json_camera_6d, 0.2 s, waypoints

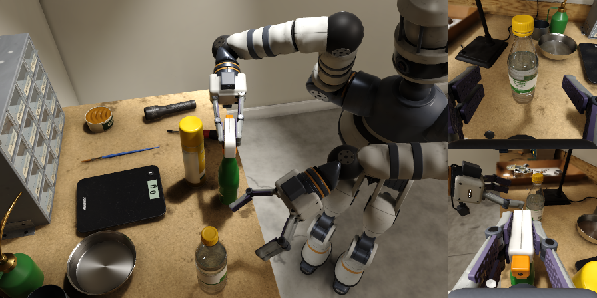R 12 -30 809, 3 92 -39, -100 3 -2, 24. L 46 158 719, -82 57 4, -44 -67 61, 104. Camera 811, 0 -67 -74
{"right": {"position": [0.012, -0.030, 0.809], "rotation": [0.005, -0.390, -0.921, -1.000, 0.026, -0.017], "gripper": 0.024}, "left": {"position": [0.046, 0.158, 0.719], "rotation": [-0.373, -0.480, -0.794, -0.435, -0.665, 0.607], "gripper": 0.104}}

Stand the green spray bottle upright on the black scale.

{"right": {"position": [0.009, -0.031, 0.804], "rotation": [0.004, -0.391, -0.920, -1.000, 0.023, -0.014], "gripper": 0.020}, "left": {"position": [0.046, 0.158, 0.720], "rotation": [-0.375, -0.480, -0.793, -0.435, -0.665, 0.608], "gripper": 0.104}}
